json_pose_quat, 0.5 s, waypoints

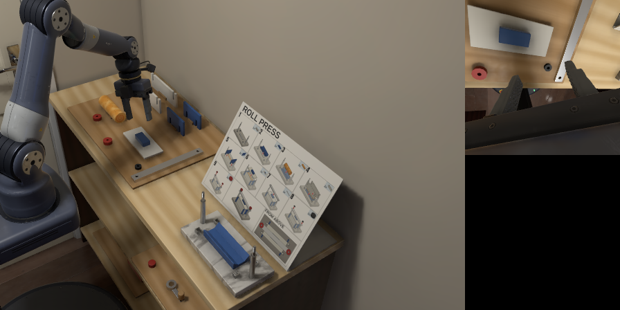R 473 100 155, -2 -29 -96, 47 -85 25, 66. Base. Camera -165 -1126 1122, 50 59 -63, 78 -62 4
{"arm": {"position": [0.473, 0.100, 0.155], "rotation": [0.140, 0.961, 0.236, -0.046], "gripper": 0.066}, "base": [0.000, 0.000, 0.000]}

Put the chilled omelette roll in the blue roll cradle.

{"arm": {"position": [0.486, 0.256, 0.126], "rotation": [0.149, 0.846, 0.500, -0.110]}}
